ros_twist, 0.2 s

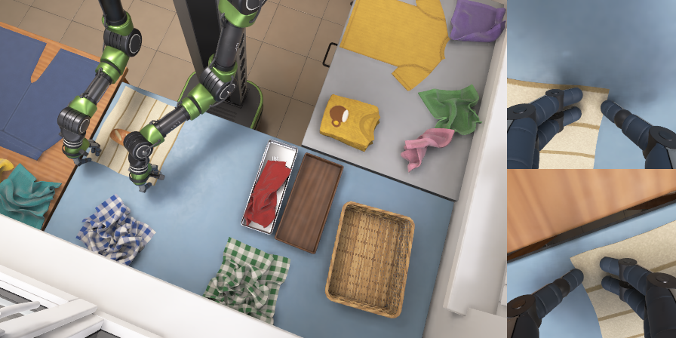R 561 -250 16, 0 0 -100, -97 25 0, 18, tips 0 -17 144, 12 17 146, -12 18 146. L 565 9 16, 0 0 -100, 100 7 0, 19, tips 0 19 144, 12 -18 146, -12 -18 146. Base. Camera 667 463 1268, -22 -7 -97, -35 94 1

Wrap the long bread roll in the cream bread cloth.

right_twist: {linear: {x: -0.001, y: 0.001, z: -0.005}, angular: {x: 0.00, y: 0.00, z: 0.00}}
right_gripper: {position: 0.000}
right_thumb: {thumb_x: 0.000, thumb_y: 0.041, thumb_z: -0.018}
right_index: {index_x: 0.000, index_y: -0.032, index_z: -0.011}
right_middle: {middle_x: 0.000, middle_y: -0.034, middle_z: -0.011}
left_twist: {linear: {x: -0.006, y: -0.002, z: 0.002}, angular: {x: 0.00, y: 0.00, z: 0.00}}
left_gripper: {position: 0.015}
left_thumb: {thumb_x: 0.000, thumb_y: -0.006, thumb_z: 0.002}
left_index: {index_x: 0.000, index_y: 0.000, index_z: 0.000}
left_middle: {middle_x: 0.000, middle_y: 0.000, middle_z: 0.000}
cmd_vel: {linear: {x: 0.000, y: 0.000}, angular: {z: 0.00}}
